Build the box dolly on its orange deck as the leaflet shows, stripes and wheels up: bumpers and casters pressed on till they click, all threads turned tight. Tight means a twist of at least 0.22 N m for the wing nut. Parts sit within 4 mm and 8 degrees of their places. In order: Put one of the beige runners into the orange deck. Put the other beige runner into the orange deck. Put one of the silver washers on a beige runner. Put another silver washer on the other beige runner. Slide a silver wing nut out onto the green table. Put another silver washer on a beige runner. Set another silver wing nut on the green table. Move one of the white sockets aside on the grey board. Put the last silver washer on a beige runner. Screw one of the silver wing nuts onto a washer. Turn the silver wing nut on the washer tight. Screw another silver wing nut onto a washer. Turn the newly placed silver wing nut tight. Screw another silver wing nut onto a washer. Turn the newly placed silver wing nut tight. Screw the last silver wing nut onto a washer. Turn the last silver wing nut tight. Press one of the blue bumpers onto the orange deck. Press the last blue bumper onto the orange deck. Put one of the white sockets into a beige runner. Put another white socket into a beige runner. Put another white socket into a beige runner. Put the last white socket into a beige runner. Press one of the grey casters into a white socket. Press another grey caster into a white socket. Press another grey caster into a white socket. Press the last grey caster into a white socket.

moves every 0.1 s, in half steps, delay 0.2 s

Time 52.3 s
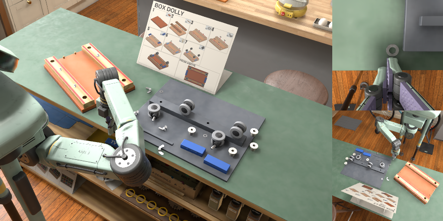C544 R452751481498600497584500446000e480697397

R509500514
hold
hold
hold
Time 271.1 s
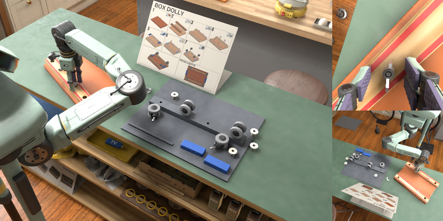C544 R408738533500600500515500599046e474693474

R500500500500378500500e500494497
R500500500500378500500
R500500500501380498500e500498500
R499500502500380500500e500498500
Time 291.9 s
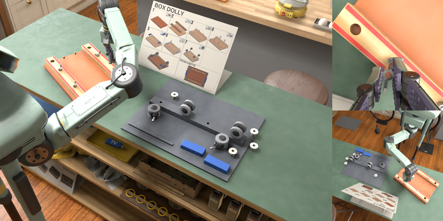C544 R447726562500600500400500510013e470689478

hold
hold
hold
hold
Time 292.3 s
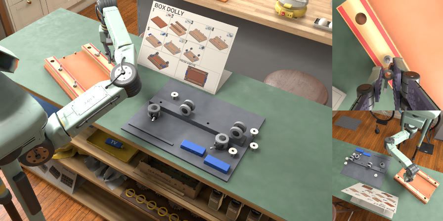C544 R446726563500600500400500490013e470690480

R500518497
R500536497
R501544498
R500538500
R500524500
R501512498
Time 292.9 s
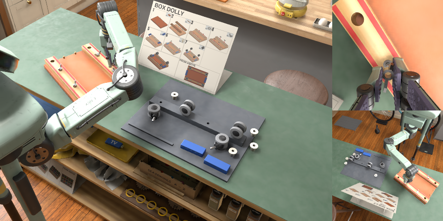C544 R446732562500600499400500490013e471693479

R501510498
R500512500
R500510500
hold
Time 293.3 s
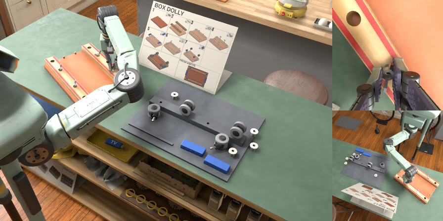C544 R446736562500600500400500490013e472695479

hold
R500502500500548500500
R498502499500598500500
R500502500500616500500
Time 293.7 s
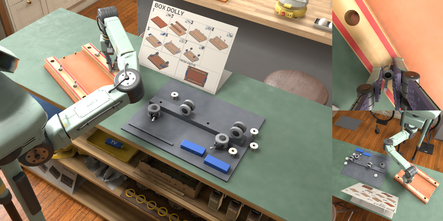C544 R446737562500600500400500491013e472695479

R500502500500618500500
R500502500500618500500
R500502500500618500500
R500502500500618500500
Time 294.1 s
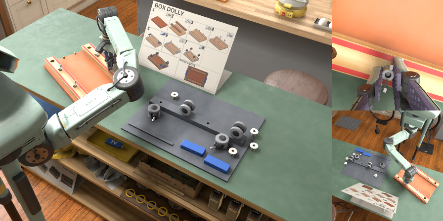C544 R446737562500600500424500565013e472692478

R500502500500618500500
R501502498500620500500
R501502498500618500500
R501502498500620500500
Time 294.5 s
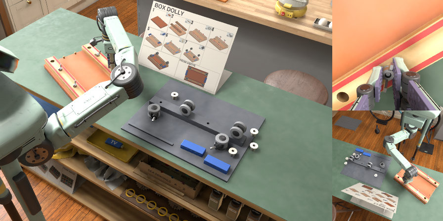C544 R445737562500600500503500600013e471688477

R501502498500618500500e498492496
R501502498500620500500
R501502498500622500500e500496497
R500502497500622500500e504508501
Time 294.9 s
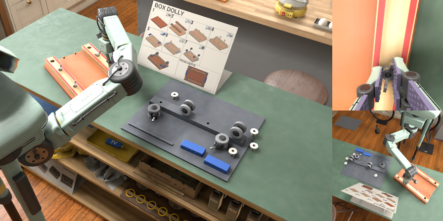C544 R445737563500600500579500562013e470684476

R500502497499620502500
R500500497499620502500e502504501
R500500497497620500500e500502500
R500500497499620502500
